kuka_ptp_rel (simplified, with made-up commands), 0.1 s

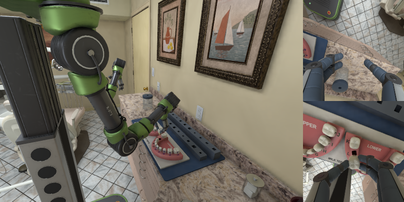R joints -23 12 100 43 -107 104, 461 24 122, 0 1 -100, 42 -91 -1, 18, tips 0 -17 144, 12 19 146, -12 18 146. L joints 47 8 133 -38 -108 -140, 303 554 268, 5 9 -99, -31 95 7, 50, tips 0 34 146, 12 -33 146, -12 -33 146. Torso joints 721. Base. Camera 108 -679 634, 35 86 -37, 93 -38 1

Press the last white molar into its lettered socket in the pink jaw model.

R: PTP_REL {A1 -0.26, A2 -0.24, A3 -1.19, A4 -0.82, A5 0.98, A6 -1.11}
R: GRIP(3.0)
L: GRIP(49.6)
